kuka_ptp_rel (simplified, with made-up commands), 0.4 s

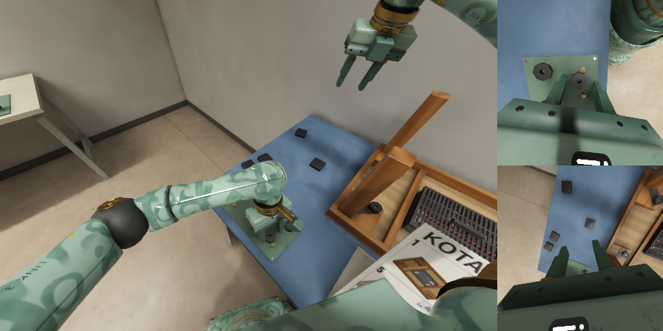R joints 121 62 -84 92 137 -129 106, 551 -392 356, 20 -4 -98, -49 -87 -6, 45. L joints 73 -6 -86 89 110 -112 -37, 332 -124 54, -25 -6 -97, -23 97 0, 47. Torso joints 217. Base. Head -15 50. Camera 195 -20 546, 62 -17 -77, -26 -97 0

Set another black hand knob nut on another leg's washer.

L: PTP_REL {A1 -2.78, A2 -0.14, A3 -0.69, A4 -2.56, A5 -3.57, A6 1.70, A7 -3.42}
